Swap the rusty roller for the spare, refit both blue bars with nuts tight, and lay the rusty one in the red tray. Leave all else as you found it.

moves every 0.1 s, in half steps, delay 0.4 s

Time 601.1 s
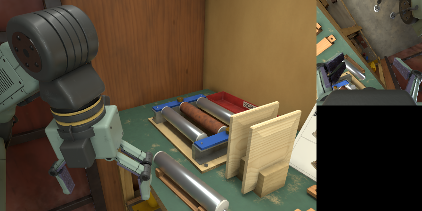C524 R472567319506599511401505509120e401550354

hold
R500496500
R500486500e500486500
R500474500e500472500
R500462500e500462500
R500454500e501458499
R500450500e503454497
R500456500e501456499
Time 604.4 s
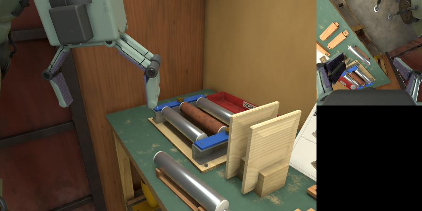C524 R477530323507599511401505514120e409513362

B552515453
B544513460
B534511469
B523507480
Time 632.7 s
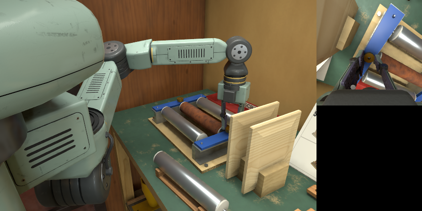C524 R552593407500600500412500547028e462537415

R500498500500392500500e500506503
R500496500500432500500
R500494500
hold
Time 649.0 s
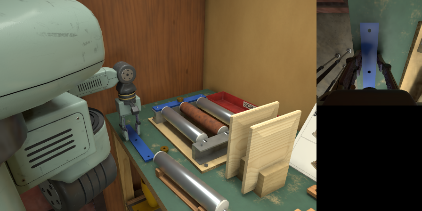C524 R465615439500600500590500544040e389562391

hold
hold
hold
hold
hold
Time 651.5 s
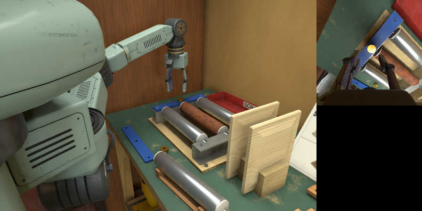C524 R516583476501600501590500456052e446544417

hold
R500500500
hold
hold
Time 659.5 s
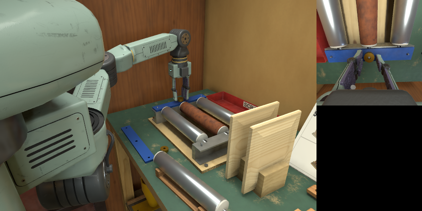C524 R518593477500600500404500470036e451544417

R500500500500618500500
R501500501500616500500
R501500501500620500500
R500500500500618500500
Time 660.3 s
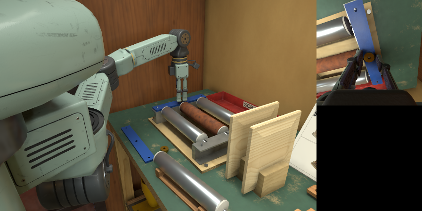C524 R518593478500600500482500598036e451547418

R500500500500616500500
R500500500500618500500
R500502500500618500500
R500502500500608500500
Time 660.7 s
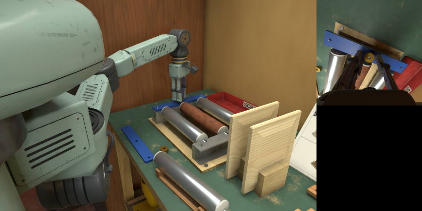C524 R518593477500600500573500568036e451549418

R500502500500566500500
hold
R500500500
R500500500500500500500
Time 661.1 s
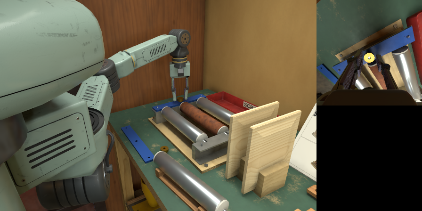C524 R518593477500600500599500485036e451550419

hold
R500500500500500500464
hold
hold
hold
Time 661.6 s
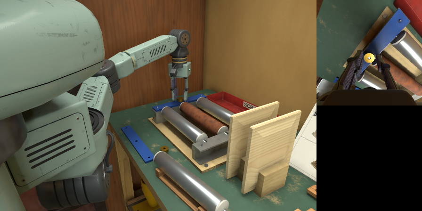C524 R518594477500600500590500456036e451550419

hold
hold
hold
hold
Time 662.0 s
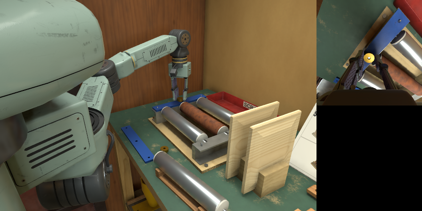C524 R518594477500600500590500456029e451550419

R500500500500492500500
R500500500500450500500
R500500500500406500500
R500500500500386500500
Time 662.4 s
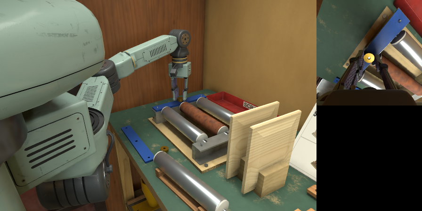C524 R518594477500600500590500457028e451550419

R500500500500382500500
R500500500500384500500
R500500500500382500500
R500500500500384500500
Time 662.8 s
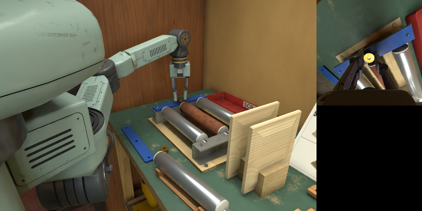C524 R518594477500600500600500504028e451550419

R500500500500380500500
R500500500500384500500
R500500500500384500500
R500500500500380500500e500500500
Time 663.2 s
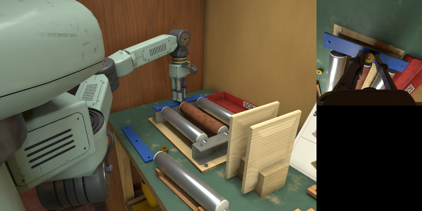C524 R518594478500600500560500580028e451548418

R500500500500382500500
R500500500500384500500
R500500500500382500500
R500500500500382500500
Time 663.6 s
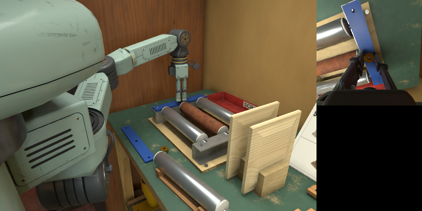C524 R518594478500600500486500599028e451547418

R500500500500382500500
R500500500500384500500
R500500500500384500500
R500500500500380500500
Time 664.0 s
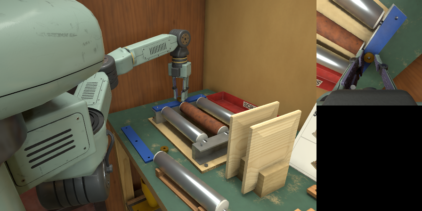C524 R518594478500600500409500541028e451546418

R501500501500380500500
R501500501500380500500
R501500501500382500500
R500500500500382500500
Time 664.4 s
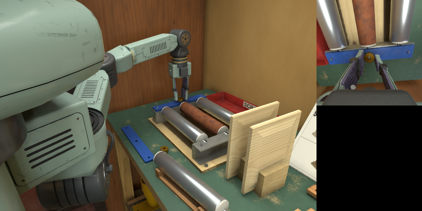C524 R518593477500600500411500455028e451544417

R500500500500390500500
R500500500500432500500
R500500500500476500500
hold
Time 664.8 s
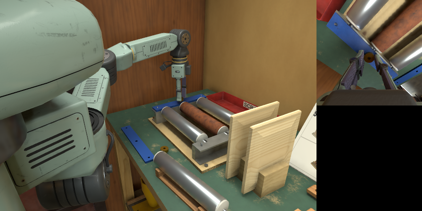C524 R518593477500600500480500402028e452542417

hold
R500500500500500500510
R500500500500500500508
hold
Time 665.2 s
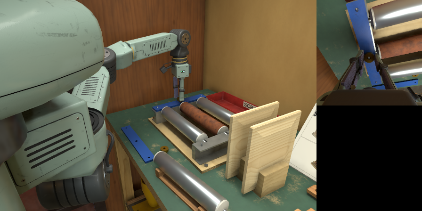C524 R518593477500600500521500402028e452540416

hold
hold
hold
R500500500500526500500
R500500500500574500500
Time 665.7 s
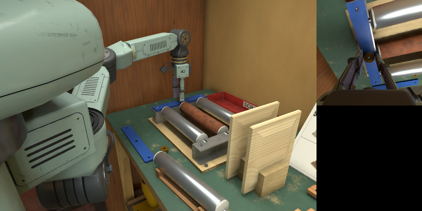C524 R518593477500600500521500402035e452540416

R499500501500606500500
R499500501500618500500
R500500500500616500500
R500500500500618500500
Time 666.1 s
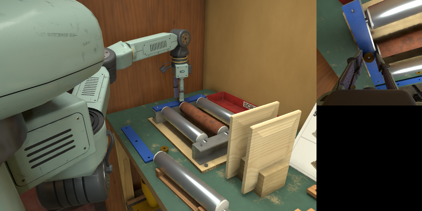C524 R518593477500600500506500400036e452540416

R500500500500616500500
R500500500500618500500
R500502500500618500500
R500500500500618500500
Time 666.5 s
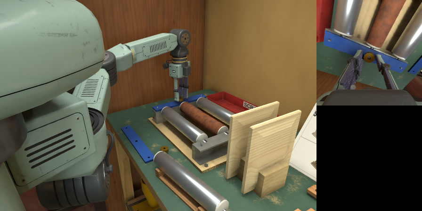C524 R518593477500600500427500432036e452543417

R500500500500618500500
R500500500500618500500
R500500500500618500500
R500500500500616500500
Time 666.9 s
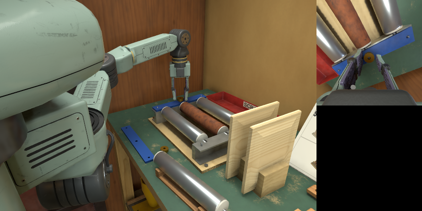C524 R518593477500600500401500515036e451545417

R500500500500616500500
R501500501500616500500
R500500500500618500500
R500500500500618500500
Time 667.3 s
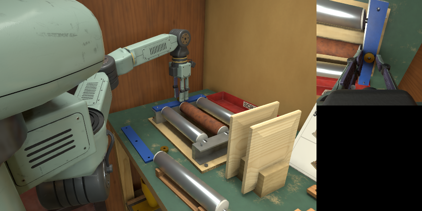C524 R518593477500600500451500587036e451546418

R500500500500618500500
R501500499500616500500
R501500499500620500500
R500500500500618500500
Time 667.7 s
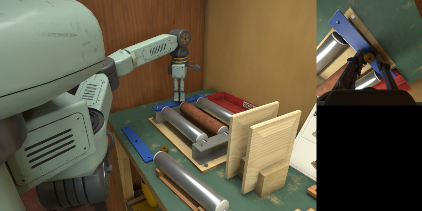C524 R518593478500600500525500597036e451548418

R500500500500616500500
R500500500500616500500
R500500500500590500500
R500502500500544500500
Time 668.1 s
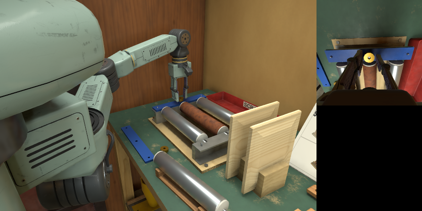C524 R518593477500600500596500529036e451549418

hold
hold
hold
R500500500500498500464
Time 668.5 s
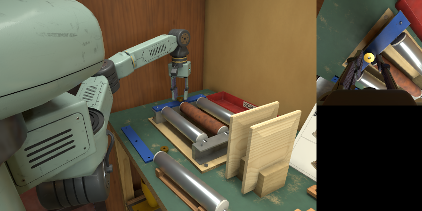C524 R518593477501600500591499458036e451550419

hold
hold
hold
hold
hold
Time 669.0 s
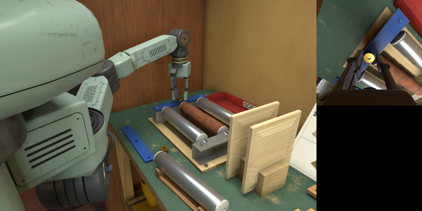C524 R518593477501600500590500457034e451550419

hold
hold
R500500500499474501500
R500500500499426501500
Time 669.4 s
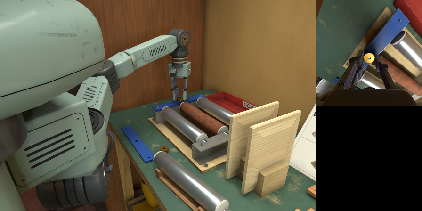C524 R518593477501600500590500457028e451550419

R500500500500394500500
R500500500501384501500
R500500500500382500500
R500500500500384500500
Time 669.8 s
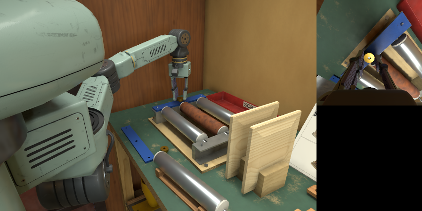C524 R518593477500600500596500472028e451550419

R500500500500382500500
R500500500500380500500
R500500500500384500500
R500500500500380500500e500500500
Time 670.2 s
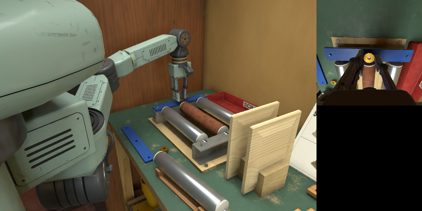C524 R518593478500600500583500555028e451549418

R500500500500382500500
R500498500500382500500
R500498500500380500500
R500498500500384500500
